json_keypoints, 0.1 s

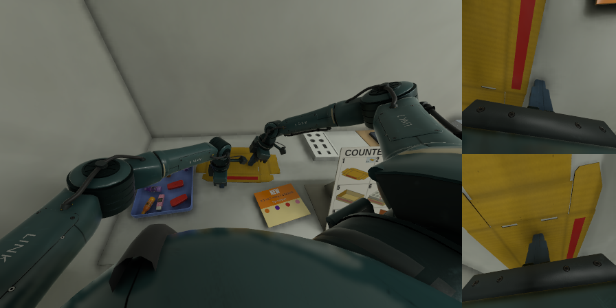R 483 -305 16, 13 32 -94, -93 36 0, 0. L 431 -138 12, -3 2 -100, -91 42 4, 0. Base. Head -24 47. Camera 100 -32 572, 62 -28 -73, -41 -91 0
{"right": {"points": [467.3, -343.2, 128.9, 492.1, -308.3, 16.4, 473.5, -301.1, 16.3]}, "left": {"points": [435.1, -140.0, 132.2, 422.2, -133.8, 12.6, 440.3, -142.2, 11.9]}, "base": [0.0, 0.0, 0.000], "head": [-0.420, 0.822]}

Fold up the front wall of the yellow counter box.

{"right": {"points": [464.8, -342.5, 120.2, 487.6, -307.5, 7.3, 469.0, -300.3, 7.5]}, "left": {"points": [435.9, -140.3, 127.9, 423.1, -134.1, 8.3, 441.3, -142.5, 7.6]}, "base": [0.1, 0.0, 0.000], "head": [-0.418, 0.821]}
